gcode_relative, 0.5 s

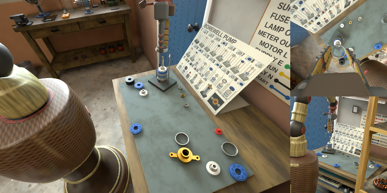R 629 -88 247, 0 -1 -100, -77 -64 1, 52. Base. Camera 218 -561 555, 36 59 -72, 81 -58 -8

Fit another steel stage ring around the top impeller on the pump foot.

G91 G1 X3.2 Y3.7 Z-23.3 A0.2 B0.0 C0.0 S48.5
